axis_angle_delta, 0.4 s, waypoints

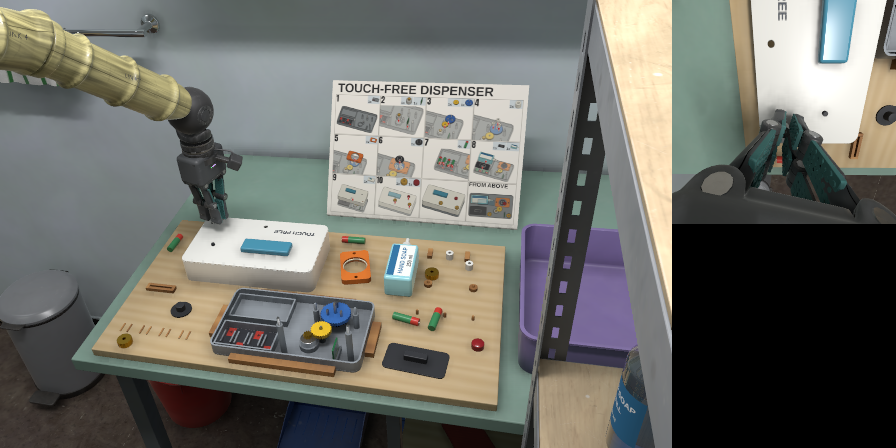R 820 -355 111, 1 0 -100, -89 45 0, 8. Base. Camera -252 -736 866, 80 10 -59, 6 -99 -8

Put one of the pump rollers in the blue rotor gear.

position: -9.2 -10.9 0.6; rotation: -0.04 0.03 1.00 7.3; gripper: 0.0
base: 0.0 0.0 0.0
